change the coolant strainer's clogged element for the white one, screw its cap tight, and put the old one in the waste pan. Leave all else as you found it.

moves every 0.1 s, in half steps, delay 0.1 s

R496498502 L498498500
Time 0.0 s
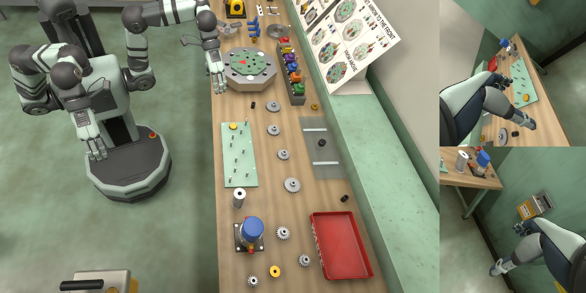C556 R418656358500600500538500407081t513490603i518589604m503590605r489590602e354630418 L497661431500600500463500593081t513510603i518411604m503411605r489410602e431621464

R498496502 L498494500
R498486500e502488500 L498486502e502488500
R498474500e500472498 L496472502e500472498
R496460500e500460498 L496460502e500460496
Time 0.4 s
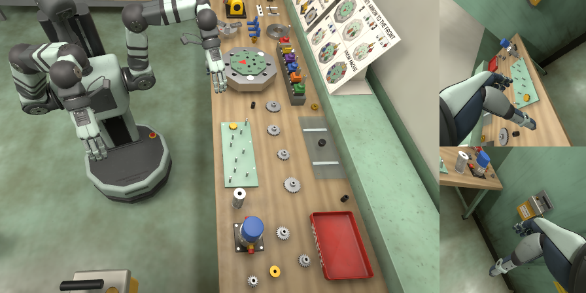C556 R418654358500600500538500407081t513490603i518589604m503590605r489590602e355629418 L497659431500600501463500593081t513510603i518411604m503411605r489410602e431620464

R496450502e506460500 L496450500e502456502
R496444502e510460503 L498444500e504456506
R498450502e508460501 L498448502e504458504
R498454502e504460500 L498454502e502458500
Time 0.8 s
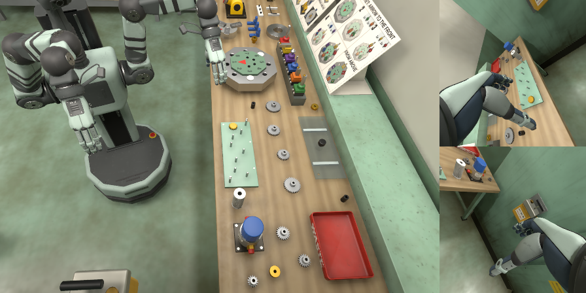C556 R418643358500600500538500407081t513490603i518589604m503590605r489590602e355621418 L497648431500600501463500593081t513510603i518411604m503411605r489410602e431611465

R496456500e502458498 L496456500e502458498
R496456500e502458498 L496456500e502458498
R496456500e502458498 L496456502e502458498
R496454502e504460500 L498454502e502458502
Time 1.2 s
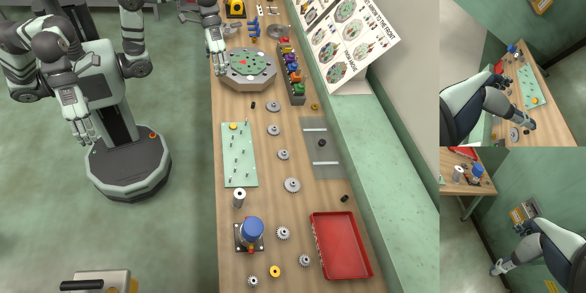C556 R418635358500600500538500407081t513490603i518589604m503590605r489590602e356612418 L497640431500600501463500593081t513510603i518411604m503411605r489410602e431602465

R496456502e502460500 L498454500e502458500
R498460500e500458498 L498456500e502458498
R498458500e500458498 L496456500e502458498
R496456500e502458498 L496456502e500458498
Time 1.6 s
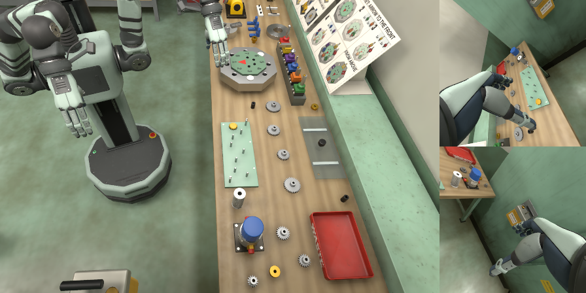C556 R418625358500600500538500407081t513490603i518589604m503590605r489590602e355603418 L497630431500600501463500593081t513510603i518411604m503411605r489410602e431593465

R496456502e502458498 L496458502e500458498
R496464502e496456494 L496464502e500458494
R496476502e494462495 L498474500e499466490
hold
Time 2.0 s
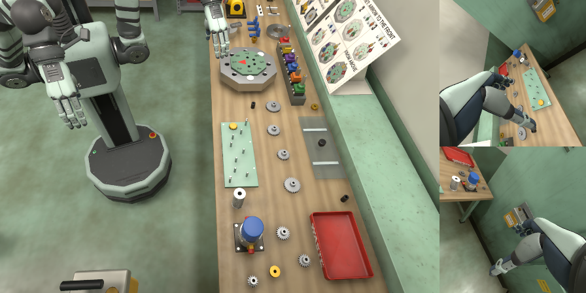C556 R418617358500600500538500407081t513490603i518589604m503590605r489590602e355593418 L497622431500600500463500593081t513510603i518411604m503411605r489410602e431584465

hold
hold
hold
hold
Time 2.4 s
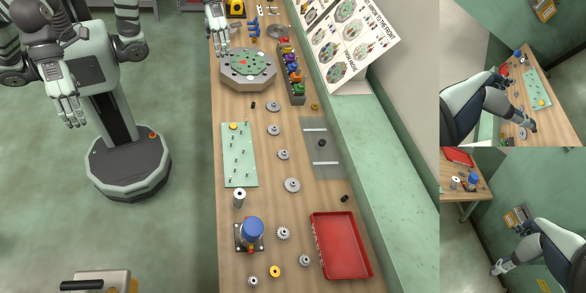C556 R418617358500600500538501407081t513490603i518589604m503590605r489590602e354591417 L497622431500600501463500593081t513510603i518411604m503411605r489410602e431582464

hold
L496500500
L500504494
L505510488498502502500e510502501
L510518479498504502500e517502507
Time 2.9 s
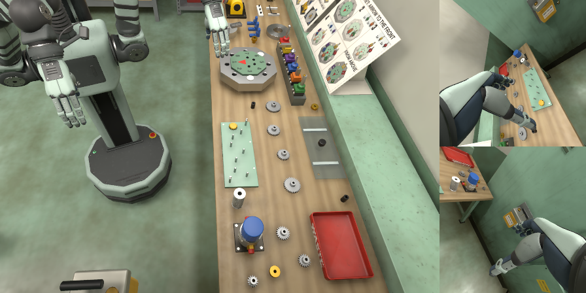C556 R417617358500600500538500407081t513490603i518589604m503590605r489590602e354591418 L497622430500600500463500593081t513510603i518411604m503411605r489410602e431582463

L512524473498504504500e519502507
L511532467498504504500e522504502
L511538459498506504500e524506502
L510544451496508506500e528506504
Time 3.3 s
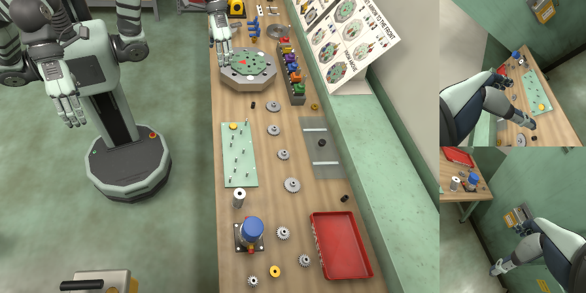C556 R418617358500600500538500407081t513490603i518589604m503590605r489590602e354591418 L500626426498600500465500594081t513510603i518411604m503411605r489410602e434583465

L508548445496508506500e532506503
L501554440499508508500e534510503
L493558436499508508500e535512505
L483560433499510508500e537512507
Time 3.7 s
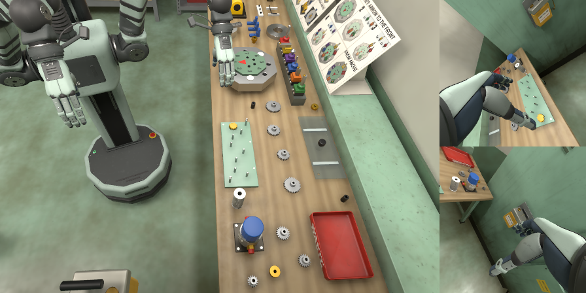C556 R418617358500600500538500407081t513490603i518589604m503590605r489590602e354591418 L502637415493600498471499596081t513510603i518411604m503411605r489410602e441584465

L472560432501512508500e539512507
L463556435501514508500e539514509
L453552436500514506500e539516509
L443544440502516506500e539518509
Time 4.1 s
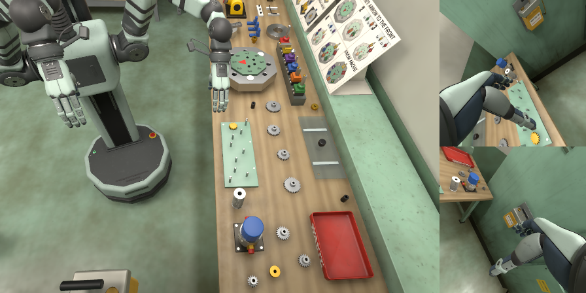C556 R418617358500600500538500407081t513490603i518589604m503590605r489590602e354591418 L497651399485599500480497598081t513510603i518411604m503411605r489410602e448587467

L433536445502518504500e539520511
L426528452502518504500e537520513
L423518462502518502500e537522513
L421508470502520500500e535522513
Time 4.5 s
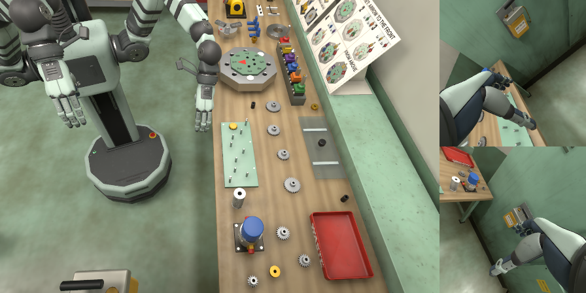C556 R418617358500600500538500407081t513490603i518589604m503590605r489590602e354591418 L484660387481598504492494600081t513510603i518411604m503411605r489410602e456591469

L422498480502520496500e533522513
L425488490502520494500e533522515
L432482500500518494500e531524516
L441478509500514494500e532524518
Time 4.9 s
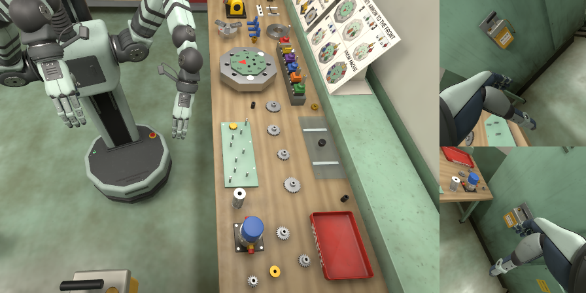C556 R418617358500600500538500407081t513490603i518589604m503590605r489590602e354591418 L468661383484598509507492599081t513510603i518411604m503411605r489410602e463595473

L451476516499510492500e532526518
L464474521497504492500e532528518
L476474526495498492500e530530520
L488476529495492492500e528530520
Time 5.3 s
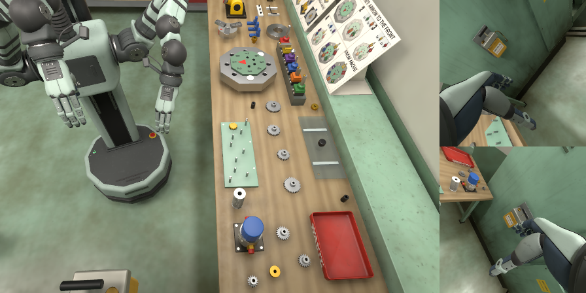C556 R418617358500600500538500407081t513490603i518589604m503590605r489590602e354591418 L459657385490599509514493599081t513510603i518411604m503411605r489410602e470600477

L496478530495488492500e526530518
L502482530495486492500e523528514
L508484527495486492500e519526513
L510486525498488494500e515522511
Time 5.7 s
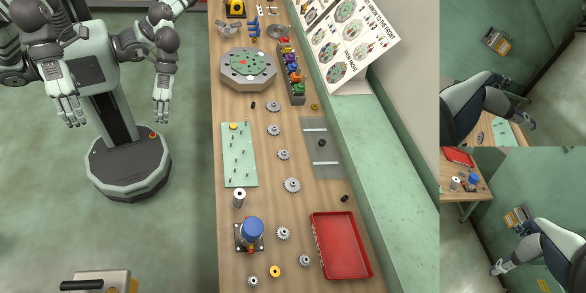C556 R418617358500600500538500407081t513490603i518589604m503590605r489590602e354591418 L458652391495600504506497600081t513510603i518411604m503411605r489410602e475607482

L510486523498490494500e513518509
L508490519498492494500e511514507
L505494514498494496500e506510505
L503496508498496498500e504506502
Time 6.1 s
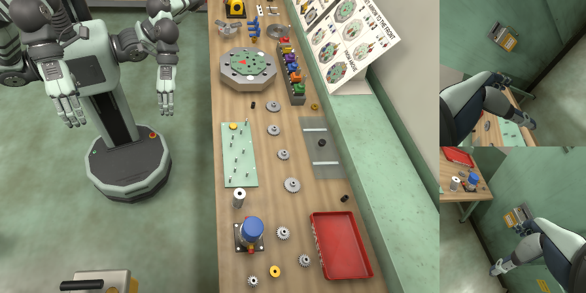C556 R418617358500600500538500407081t513490603i518589604m503590605r489590602e354591418 L461650396499600501498499600081t513510603i518411604m503411605r489410602e478611484

hold
hold
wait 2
L496498502
L494496502
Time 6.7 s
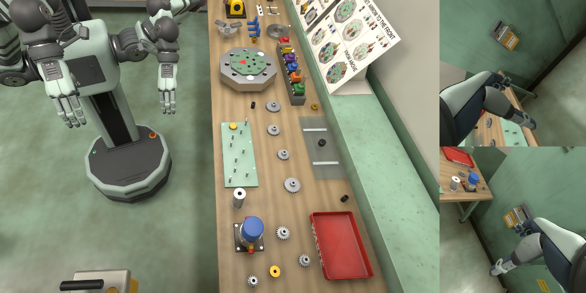C556 R418617358500600500538501407081t513490603i518589604m503590605r489590602e354591417 L461649397500600500497500600081t513510603i518411604m503411605r489410602e479612485

L494496502
hold
hold
hold
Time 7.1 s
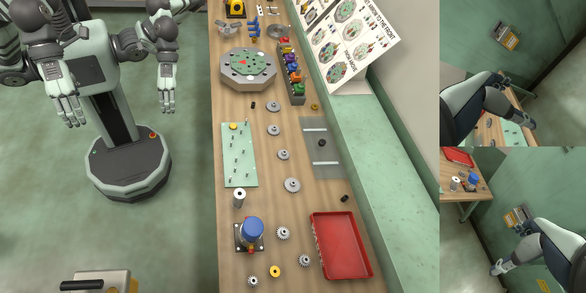C556 R418617358500600500538500407081t513490603i518589604m503590605r489590602e354591417 L461649397500600500497500600081t513510603i518411604m503411605r489410602e479612485

R473528492500520500500
R449558484500540500500
R428578480500554500500
R420584478500560500500e472494482
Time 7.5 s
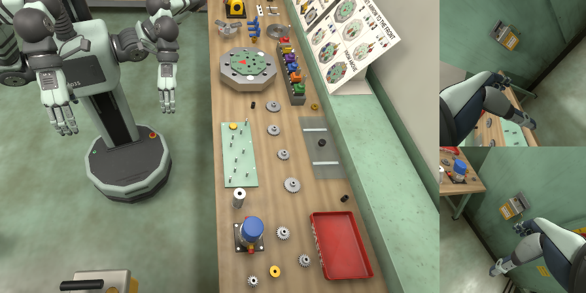C556 R411625356500600500520500402081t513490603i518589604m503590605r489590602e351589416 L461649397500600500497500600081t513510603i518411604m503411605r489410602e479612485

R418588477500564500500e483496493
R418590477500566500500e495502492
R418588479498564500500e503506486 L498498502
R420588476498564500500e511510483
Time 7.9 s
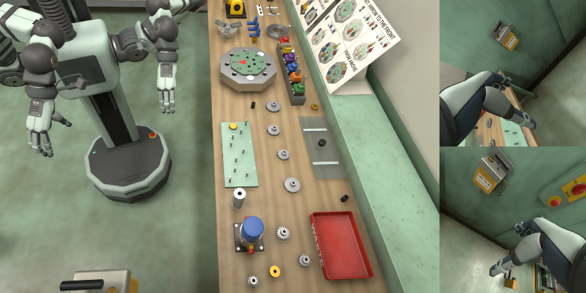C556 R394643351500600500474500403081t513490603i518589604m503590605r489590602e346588413 L461649397500600500497500600081t513510603i518411604m503411605r489410602e479612485

R426578478500558500500e514514481
R438566483500548500500e512516475
R463538491500528500500
R484512499
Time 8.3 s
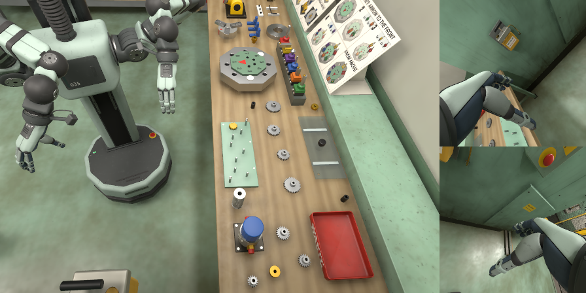C556 R382658347500600500442500418081t513490603i518589604m503590605r489590602e347591409 L461649397500600500497500600081t513510603i518411604m503411605r489410602e479612485

R496500502500502500500
hold
hold
hold
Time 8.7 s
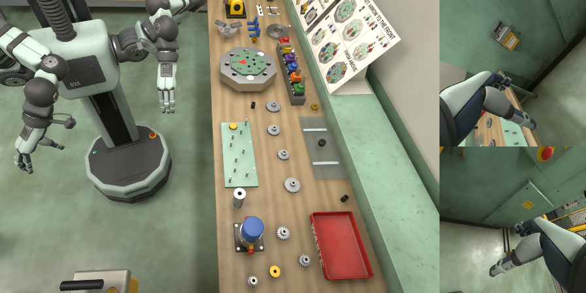C556 R380659347500600500438500421081t513490603i518589604m503590605r489590602e348591408 L461649397500600500497500600081t513510603i518411604m503411605r489410602e479612485

hold
R496498502
R494498502
hold
hold
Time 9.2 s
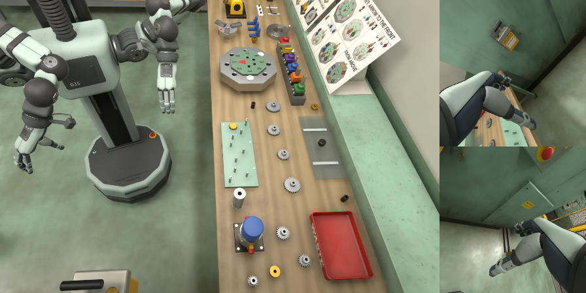C556 R380659347500600500438500421081t513490603i518589604m503590605r489590602e348591408 L461649397500600500497500600081t513510603i518411604m503411605r489410602e479612485

hold
B502500501
B506501505
B513502511
B521503517
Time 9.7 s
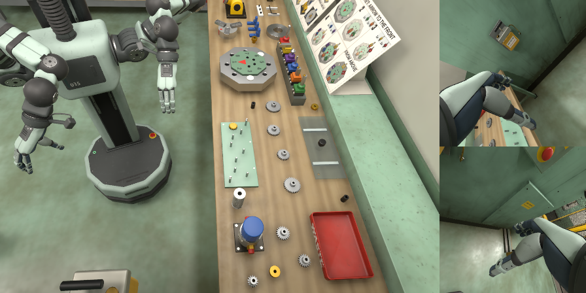C556 R380659347500600500438500421081t513490603i518589604m503590605r489590602e348591407 L461649397500600500496500600081t513510603i518411604m503411605r489410602e479612485

B528504522
B535505527
B541507532
B546508537
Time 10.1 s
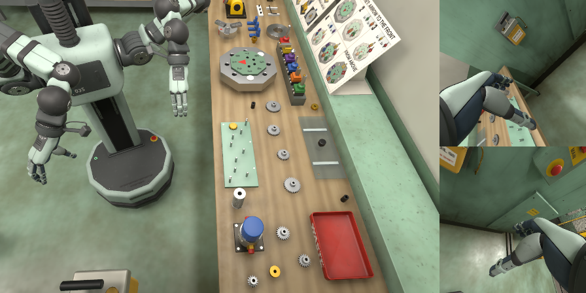C556 R394659338500600500444500417081t513490603i518589604m503590605r489590602e358591396 L472649393500600500490500599081t513510603i518411604m503411605r489410602e484612482

B550509541
B554509544
B558510546
B560510548
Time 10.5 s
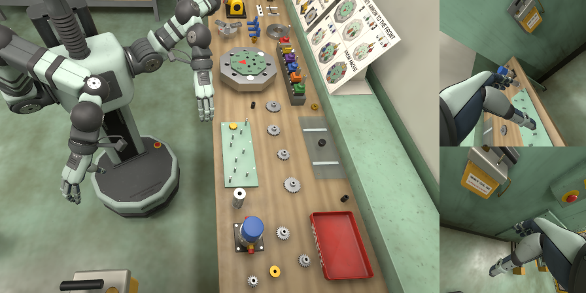C556 R421659325500600500454500411081t513490603i518589604m503590605r489590602e378591379 L492649389500600500478500598081t513510603i518411604m503411605r489410602e493612479

B561511549
B562511550
B562511550
B560511549
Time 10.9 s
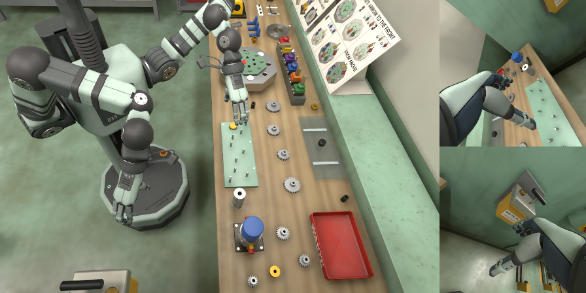C556 R456659313500600500467500406081t513490603i518589604m503590605r489590602e406591360 L517649386500600500465500594081t513510603i518411604m503411605r489410602e505612476

B558510547
B555510544
B552509541
B547508538
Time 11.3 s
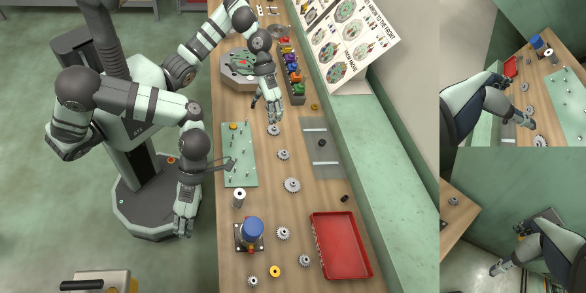C556 R491659306500600500480500402081t513490603i518589604m503590605r489590602e434591346 L541649388500600500452500588081t513510603i518411604m503411605r489410602e517612475

B542507535
B537506530
B531505524
B524503519
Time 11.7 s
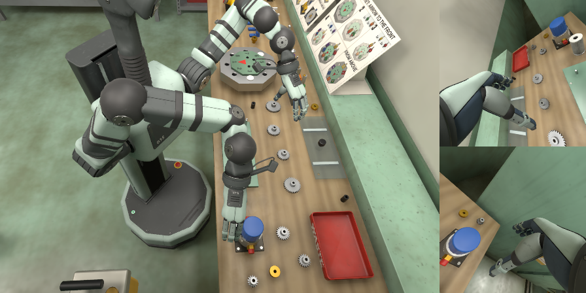C556 R517659305500600500490500400081t513490603i518589604m503590605r489590602e457591339 L558649391500600500443500582081t513510603i518411604m503411605r489410602e526612475

B516502513
B509501508
hold
hold
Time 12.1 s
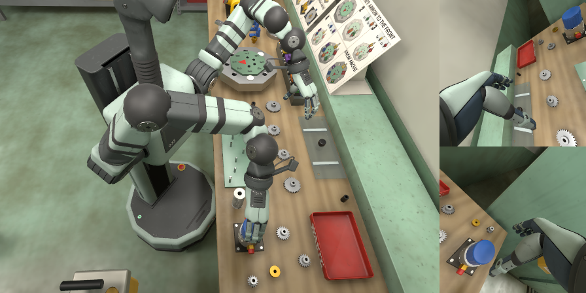C556 R528659305500600500495500400081t513490603i518589604m503590605r489590602e466591336 L566649392500600500440500580081t513510603i518411604m503411605r489410602e529612475

hold
hold
hold
R500532500t500503501i500497501m500497500r500497500
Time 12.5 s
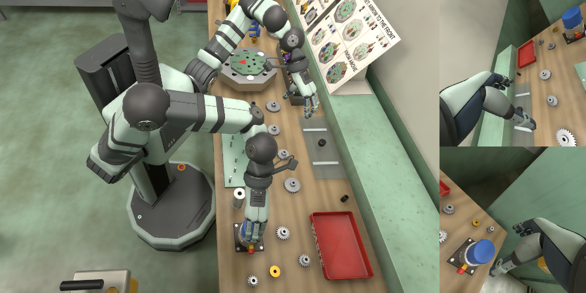C556 R527659305500600500495500400081t513490603i518589604m503590605r489590602e466591336 L565649393500600500440500580081t513510603i518411604m503411605r489410602e529612475

R500564504t500505501i500495501m500495500r500495500
R502582504m500495500r500495500
R504582502t500505500i500496500m500495500r500496500
R502568500t500510502i500495501m500497500r500497500
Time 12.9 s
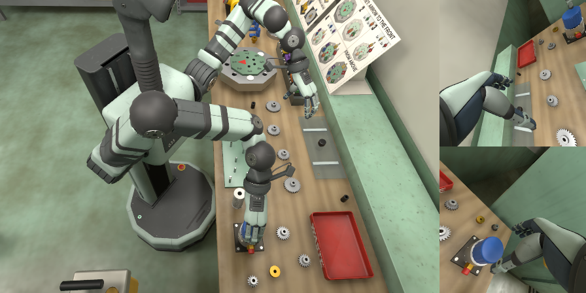C556 R528670306500600500495500400078t513494604i518584605m503585605r490585602e470594333 L565649393500600500440500580081t513510603i518411604m503411605r489410602e529612475

R498554500t500501500i500499500m500499500r500499500
R496540500t500503500i500497500m500497500r500497500
R496532500t500504499i500495499m500493500r500493500
R498518500t500508500i500491500m500490500r500490500
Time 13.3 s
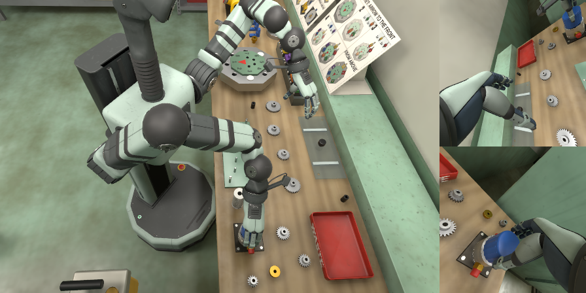C556 R529682306500600500495500400070t513499605i518581606m503583605r490583602e475598330 L566649392500600500440500580081t513510603i518411604m503411605r489410602e529612475

Rt500510500i500490500m500489500r500489500
R496500498t500498500i500495500m500489500r500490500
Ri500496500m500495500r500495500
Rt500503500i500499500m500500499r500496500
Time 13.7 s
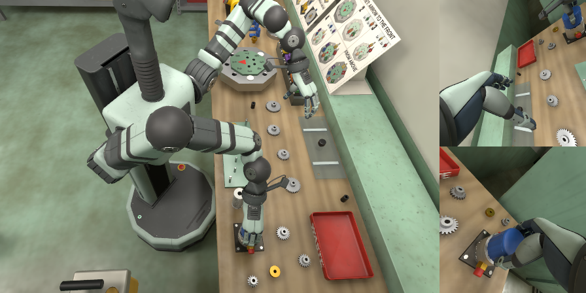C556 R529685306500600500495500400055t513503605i518571605m503570605r490570602e476599329 L566649393500600500440500580081t513510603i518411604m503411605r489410602e529612475

Rt501524498i500490499m500497499
Rt502540493i499481497m500491498
Rt503547487i499475494m500487497
R498498496500492500500t503545488
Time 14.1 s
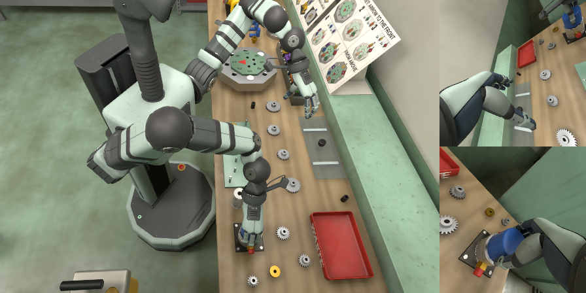C556 R529685306500600500495500400053t513504605i518570605m503569605r490567602e476599329 L566649393500600500440500580081t513510603i518411604m503411605r489410602e529612475

R500498496500452500500t503546486i499472494m501484497r500497500
R502498498500406500500
R502498500502380500500
R502500502502374500500t496542488i501475494m502487497e410486399
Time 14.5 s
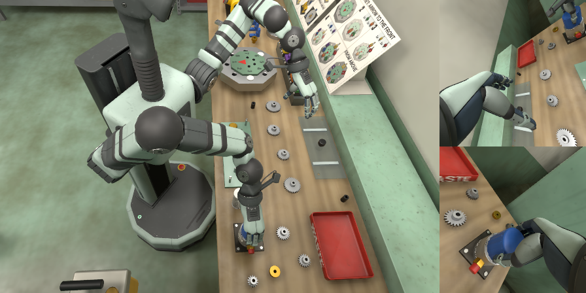C556 R529685306499600500517500401051t517505605i516569605m502568605r490565602e470596325 L566649393500600500440500580081t513510603i518411604m503411605r489410602e529612475

R500500502502376498500t495537491i501478496m501488497
R498500502502378498500t496532494i500481497m501489498
R496500500500380500500t497529495i500483498m501489498r500499500
R496500500500380500500t498526496i500484498m501490498
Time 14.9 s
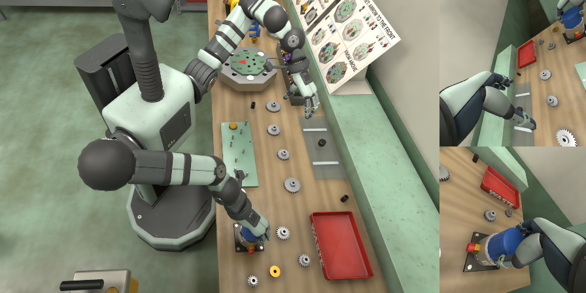C556 R529685307499600500587501450051t513505605i518569605m503569605r490564602e451596304 L565649392500600500440500580081t513510603i518411604m503411605r489410602e529612475

R496500500502378500500
R496500498502376500500t499529495i499482497m500489498
R496500496500374500500t501536492i499478496m500487497r500495499
R496500496500374500500t502544488i498474494m500484496r500494499
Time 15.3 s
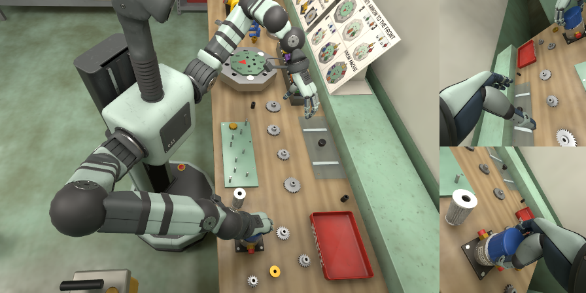C556 R529685307500600500590500543052t512505604i519570605m504570605r490564602e444605290 L565649392500600500440500580081t513510603i518411604m503411605r489410602e529612475

R496500496500374500500t502544487i498473494r500494499
R496498494500374500500t502543488i499474494r500496499
R496498494500376500500t501541489r501498500
R498498494500376500500t501538491i499476495m501485497
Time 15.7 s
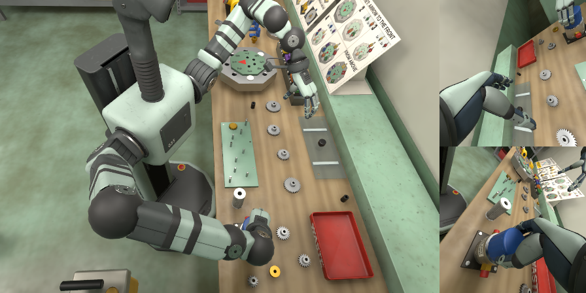C556 R529685307500600500522500598051t513506604i518570605m503570605r489563602e459610292 L565649393500600500440500580081t513510603i518411604m503411605r489410602e529612475

R498498494498376500500t500534492i498479496m501486497r501497499
R497498492498376500500t500528496i499483498m501488498
R499498492498374500500t500512499i500493499m500495499r500499500e575520578
R500498494500378500500t501500500i501500500m500499500r500500501e561512583
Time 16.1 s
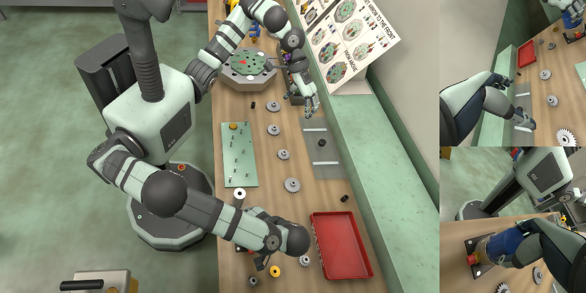C556 R528685307500600500438500579052t512506604i518570605m503570605r489564602e478615304 L565649393500600500440500580081t513510603i518411604m503411605r489410602e529612475

R500498494500416500500t501499500m500499500r500501500
R500498496498462500500i501500500m501500500
R498498496t500499500m500501500r500501500
Rt500498500i500501500m500501500r500502500
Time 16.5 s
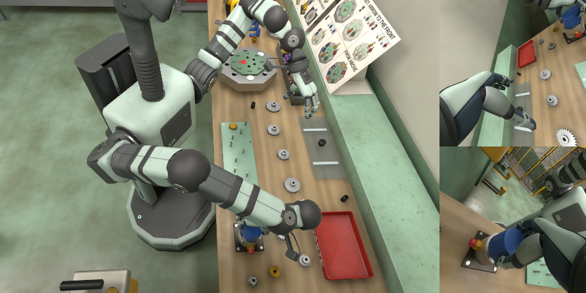C556 R529685306500600500405500530056t512504604i519572605m503572605r489565602e486616316 L566649393500600500440500580081t513510603i518411604m503411605r489410602e529612475

Rt500495500i500505500m500505500r501507500
R498500500500532498500t500494500i499509500m501509500r501513500
R496500500500580498500t500494500i499509500m501511500r501517499
R494500498502612500500i499505500m500505500r500510499
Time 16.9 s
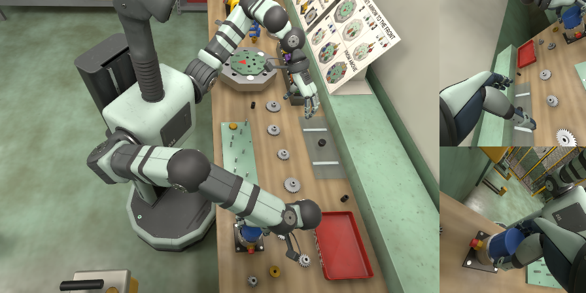C556 R529685306500600499407500537064t512500604i519577605m503577605r489572603e485616314 L566649393500600500440500580081t513510603i518411604m503411605r489410602e529612475

R494498498502620500500t500499500i499501500m500501500
R496498502500622498500m500498500
R498498504500624498500r500499500
R498498504500624500500
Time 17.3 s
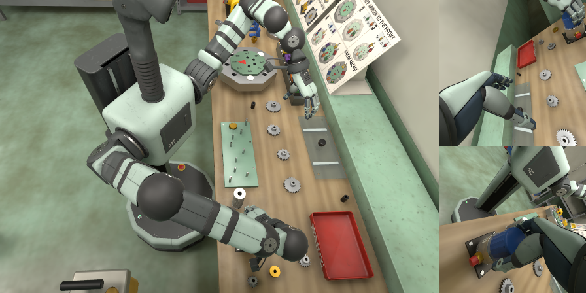C556 R528685306500600500466500594073t512497604i518582605m503582605r490582602e472613299 L565649392500600500440500580081t513510603i518411604m503411605r489410602e529612475

R498500502502622500500
R500500502500622498500e409488461
R502500502500622498500
R502498500500622498500
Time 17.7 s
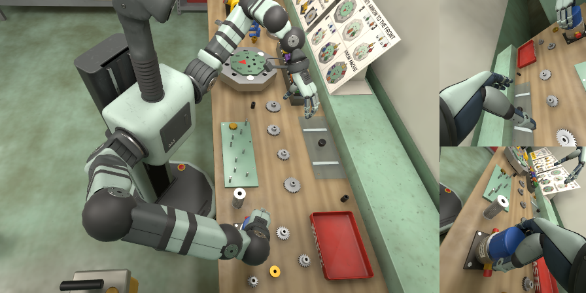C556 R529685307499600500552501585072t512497604i517582605m503581605r490582602e452609289 L565649392500600500440500580081t513510603i518411604m503411605r489410602e529612475

R502498500500624498500
R502498500500622500500
R502498500500620500500
R502498500498616500500e556458570
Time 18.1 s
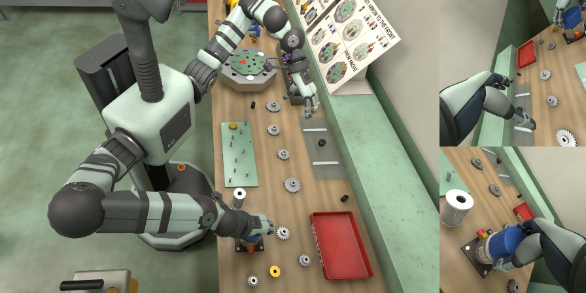C556 R529685307499600500599501513072t512497604i517582605m503581605r490581602e443603292 L565649392500600500440500580081t513510603i518411604m503411605r489410602e529612475

R502498500498616498500
R502500500498618498500
R502498498498622498500
R500498498500624500500t500503500i500497500m500497500r500496500
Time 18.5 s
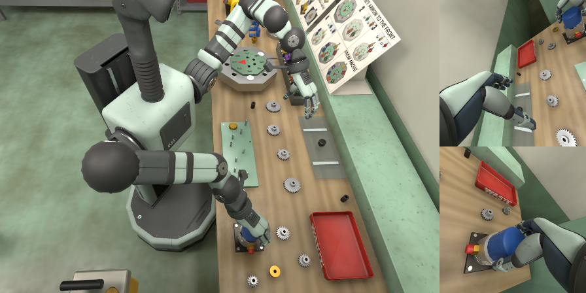C556 R529685306500600500576500435072t512497604i517582605m503581605r490581602e457595309 L565649392500600500440500580081t513510603i518411604m503411605r489410602e529612475

R498500498500626500500t500507500i500494500m500494500r500492500
R498502500500602500500t500510500i500491500m500491500r500494500
R498502502500556500500t500503500i500499500m500500499
Rt501517500i500492501m500496500r500497500
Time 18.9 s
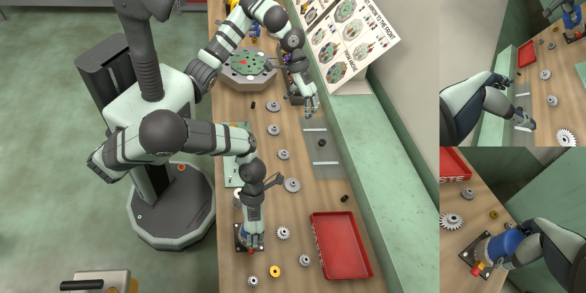C556 R529685306500600500502500400061t512502604i517576605m503576605r490575602e475599327 L566649393500600500440500580081t513510603i518411604m503411605r489410602e529612475

Rt503532495i500484499m500493499
Rt505546488i500475497m500487498
R500500496500488500500
R500500494500446500500t505544486i499475495m500486498r500497500
